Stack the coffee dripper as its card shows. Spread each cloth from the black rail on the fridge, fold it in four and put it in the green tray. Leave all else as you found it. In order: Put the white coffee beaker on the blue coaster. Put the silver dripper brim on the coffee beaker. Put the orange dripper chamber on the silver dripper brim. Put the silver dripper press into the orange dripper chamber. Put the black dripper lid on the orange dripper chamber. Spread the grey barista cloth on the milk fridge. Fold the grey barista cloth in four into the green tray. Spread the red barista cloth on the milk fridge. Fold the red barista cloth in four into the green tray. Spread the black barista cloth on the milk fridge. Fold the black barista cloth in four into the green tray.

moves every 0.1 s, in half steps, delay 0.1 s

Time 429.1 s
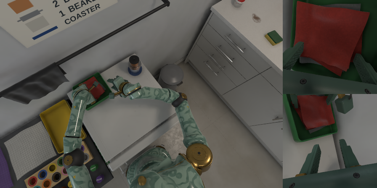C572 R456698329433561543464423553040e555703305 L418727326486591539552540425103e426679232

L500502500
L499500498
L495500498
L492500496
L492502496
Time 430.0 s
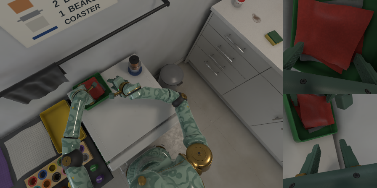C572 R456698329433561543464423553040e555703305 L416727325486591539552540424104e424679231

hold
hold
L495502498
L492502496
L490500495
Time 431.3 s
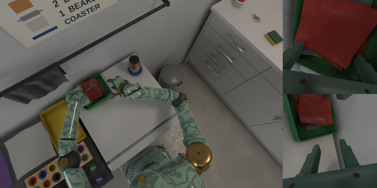C572 R456698329433561543464423553040e555703305 L412727323486591539552540424104e421678230

hold
L496502501
L494502502
L492502503
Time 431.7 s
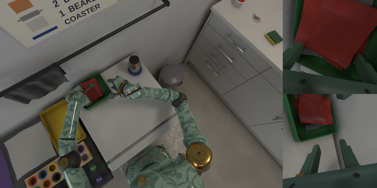C572 R456698329433561543464423553040e555703305 L411727324486591539552540424104e422678230

L491500503
L491500503
L492500503
L496498501
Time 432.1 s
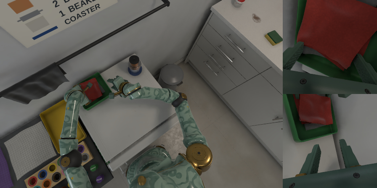C572 R456698329433561543464423553040e555703305 L409727324486591539552540424104e423678231

L500492500
L499476496
L496460489
L494450477
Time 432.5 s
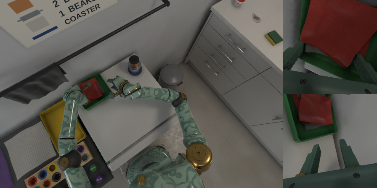C572 R456698329433561542464423553040e555703305 L409723323486591539552541425104e421676229

L491448469
L492466479
L497488492
hold
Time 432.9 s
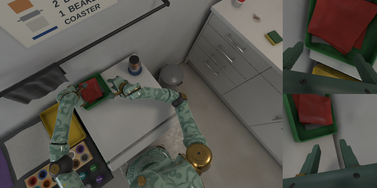C572 R456698329433561543464423553040e555703305 L407715319486591539552541425104e416673226

hold
R497496497498500501500 L498492494504500501497
R494494496495500504500 L493486488508500504491
R489490493492502507500 L487480481512502504500
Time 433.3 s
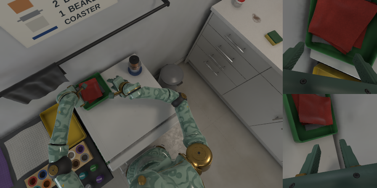C572 R456698329432561541465424554040e554703305 L407714318485589542551544426095e413673223

R487488492489502510503 L483474476518504504491
R481484490486500514500 L478466468524504506500e440494435
R478482487482500515500 L475460460526504508492
R476480487481502518500 L472458459525504499500
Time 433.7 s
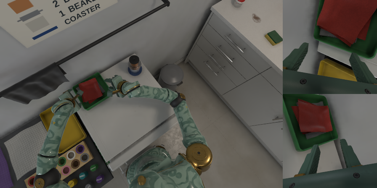C572 R451695327427559535472428563043e552703305 L402707311482580557546558433078e400672209

R474478488481502518500 L468460458524502491495
R474480486481502518500 L462464461521500482500
R476478487479502518503 L460466461520498474494
R476478487481502518500 L460466461519498472500
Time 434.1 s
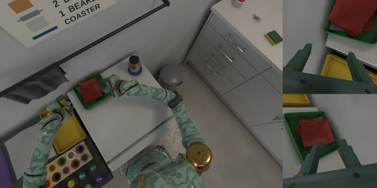C572 R445689324419552527484437576046e548704304 L393698301493569572556562445067e391675193

R476480487481502518500 L458466462519498472495
R474480488479502518500 L458464462518498472500
R474478488480502520500 L458466462518498472495
R475478490482502519500 L458466462519498472500
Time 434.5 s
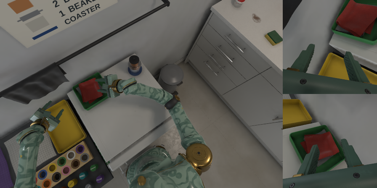C572 R440686322413546521492446584046e544706302 L385691294504560580568557454057e387678181

R473480491481502518500 L458466462519498470496
R472482493481502518500 L462466465517498470500
R473484495481502518500 L466468470518498472500
R471484496481500518500 L472472481515498471500
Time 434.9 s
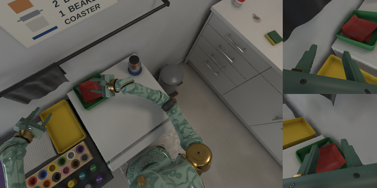C572 R434682320408537516499459591046e540707300 L376684286514547587580546462053e386681172

R471484496481502518500 L478474491514498469497e499506492
R471484496480502520500 L482474498514498469500
R471484496480502520500 L483476500514496469500
R471482496481502518500 L483476500514496469500
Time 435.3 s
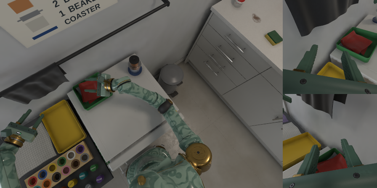C572 R427678320404525512505475597046e534710297 L372679285522532592590530468050e386683171

R471482496483502517500 L482476498513498472500
R473484497483502517500 L485478499512498474500
R478488497484502514500 L487480498513498476497
R482488496485502512500 L487482498511498477500
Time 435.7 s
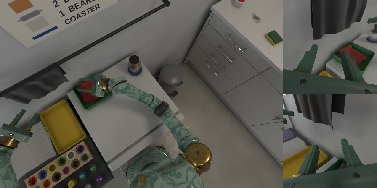C572 R421675319402515510508489599046e529711294 L368674285526518595595513472047e387686172

R482488498487502511500 L489484498510498479500
R484490497491500510500 L493486498507498485500
R489494498493500509500 L493488498507498489500
R493494498494502506500 L496490499505500492500
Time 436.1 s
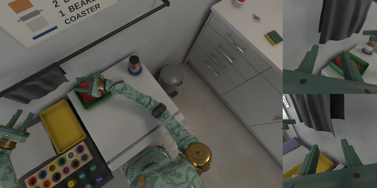C572 R417673319401509509509498600046e526711292 L365671285526509596596503474047e387688173

R496494499495502504500 L496494499504500492500
Le502508506
hold
hold
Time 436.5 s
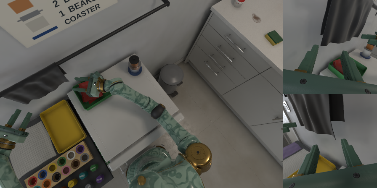C572 R416672319401507510510500600046e525711291 L365671285526507596596500474047e387689174

R491498499 L499498509
R478498499 L497498520
R471500502 L498500530
R469500503 L502502533
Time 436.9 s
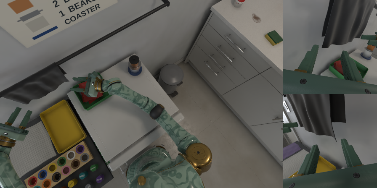C572 R412672319401507510510500600046e522709290 L364671289527507596596500473047e388689179

R468498501 L506502534
R468500501 L510500533
R475500501 L510500526
R483500500 L507500519
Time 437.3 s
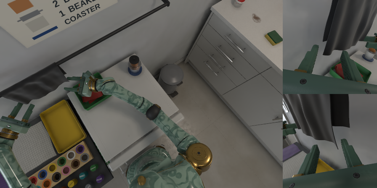C572 R405673320401507510510500600046e517705289 L366671296527507596596500473047e390688185

R491498499 L503500509
hold
hold
hold
hold
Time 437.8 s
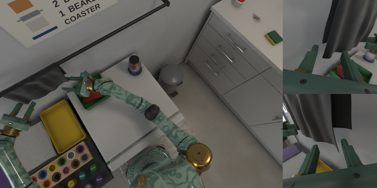C572 R404673320401507510510500600046e516704288 L366672297526507596596500474047e390688187

R501496502500500500496 L501500497500500500495
R499494504500500500482 L501500497500500500482
R499494503 L500500500
R501496502 L500500500
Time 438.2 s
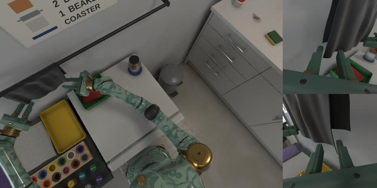C572 R404672321401507510510500600028e516703288 L366672297526507596596500474029e390688187

hold
R502496499
R502496499500500500486 L501500497500500500485
hold
L502498499
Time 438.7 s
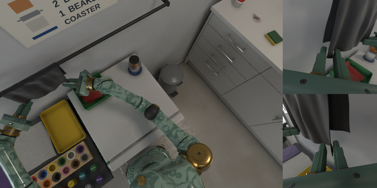C572 R404672321401507510510500600014e516703289 L366672297526507596596500474014e390688187

R501500497500500500486 L502498499500500500493
L502498499500500500493
hold
R500498500
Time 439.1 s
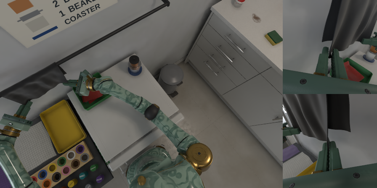C572 R404672321401508510510500600002e516703289 L366672297526507596596500474008e390688187

hold
hold
hold
hold
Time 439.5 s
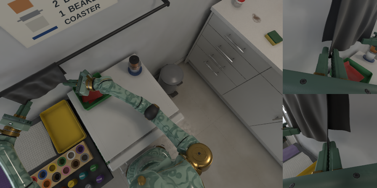C572 R404672321401508510510500600002e516703289 L366672297526507596596500474008e390688187

hold
hold
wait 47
R505494492 L505494492
R512490485 L511490483
